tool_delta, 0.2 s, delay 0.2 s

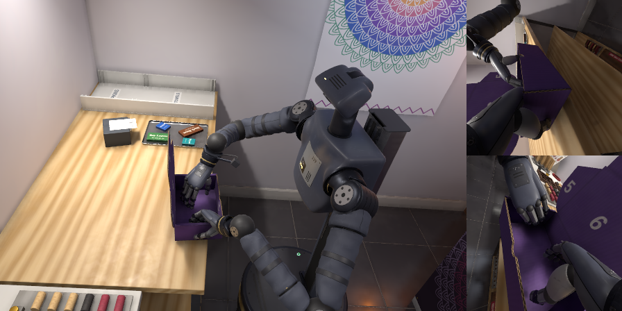R -40 952 918, 0 100 0, -60 0 -80, 77, tips 15 4 125, 21 95 126, 4 97 126, -13 98 122, -28 97 106. L -37 955 754, -67 73 -10, 15 0 -99, 4, tips 15 -38 123, 20 -57 124, 4 -58 125, -12 -59 121, -28 -58 109. Base. Camera 1834, 6 62 78, 100 -9 0

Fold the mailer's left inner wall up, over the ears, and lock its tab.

R490497429498498487469t500515500i500484500m500482500r500483500l500482503 L503500509500497500496t503485494i500508497m500504498r500501499l501500500 B500500500
